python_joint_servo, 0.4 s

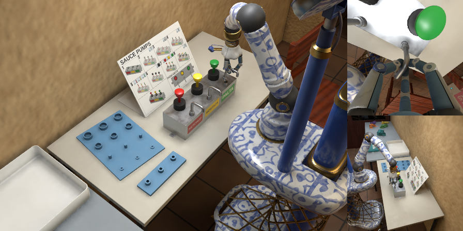R joints -23 26 -56 121 24 47 42, 396 -171 991, -3 -6 -100, 0 -100 6, 5, tips 0 -11 147, 9 5 146, -9 6 147. Torso joints 580. Base. Camera -317 1070 2153, 45 -53 -72, -77 -64 -1
arm.servo_j([-0.404, 0.456, -0.984, 2.103, 0.424, 0.815, 0.741])
arm.gripper.move(0.005)
arm.move_thumb(0.000, -0.011, 0.147)
arm.move_index(0.009, 0.005, 0.146)
arm.move_middle(-0.009, 0.006, 0.147)
torso.move(0.580)
base.move(0.000, 0.000, 0.000)

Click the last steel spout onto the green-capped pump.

arm.servo_j([-0.409, 0.464, -0.989, 2.106, 0.412, 0.812, 0.748])
arm.move_thumb(0.000, -0.010, 0.147)
arm.move_middle(-0.009, 0.005, 0.146)
